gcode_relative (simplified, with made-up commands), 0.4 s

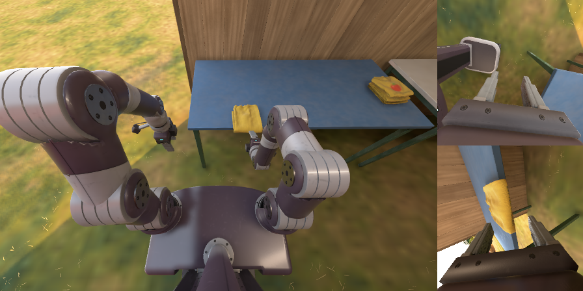R 456 -185 49, 86 1 -51, -51 0 -86, 75. L 338 210 200, 0 0 -100, 100 3 0, 50. Base. Head 0 60. Camera 8 0 753, 50 0 -87, 0 -100 0

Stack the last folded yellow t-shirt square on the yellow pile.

T1 G91 G1 X13.0 Y0.3 Z-15.6 A0.0 B-9.9 C0.0 S75.0
